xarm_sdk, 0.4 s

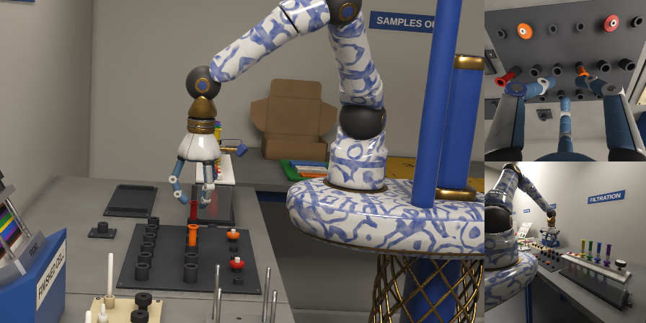R 448 178 124, -1 -2 -100, 56 83 -2, 37, tips 0 -26 146, 23 13 146, -22 13 146. Base. Camera 450 1570 512, -7 -98 -21, -100 5 7
arm.set_servo_cartesian([447.6, 177.8, 123.5, -179.0, 0.1, 146.2])
arm.set_gripper_position(219)
arm.move_thumb(0.0, -26.4, 146.4)
arm.move_index(22.7, 13.4, 146.2)
arm.move_middle(-22.5, 13.4, 146.2)
base.move(0.0, 0.0, 0.0)

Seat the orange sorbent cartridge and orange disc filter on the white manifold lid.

arm.set_servo_cartesian([452.3, 216.8, 69.3, -179.8, 0.0, 150.2])
arm.move_thumb(0.0, -26.4, 146.3)
arm.move_index(22.7, 13.5, 146.2)
arm.move_middle(-22.5, 13.5, 146.2)
base.move(-0.1, 0.1, 0.0)
